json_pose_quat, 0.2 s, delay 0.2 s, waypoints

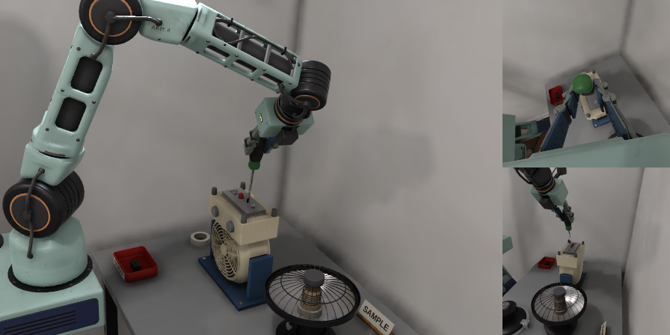R 485 39 390, 10 72 -69, 99 -15 -1, 32. Base. Camera -111 -945 841, 47 79 -40, 87 -48 7
{"arm": {"position": [0.485, 0.039, 0.390], "rotation": [0.262, -0.696, -0.599, -0.298], "gripper": 0.032}, "base": [0.000, 0.000, 0.000]}

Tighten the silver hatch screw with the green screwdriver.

{"arm": {"position": [0.486, 0.045, 0.389], "rotation": [0.135, -0.742, -0.639, -0.151], "gripper": 0.029}}
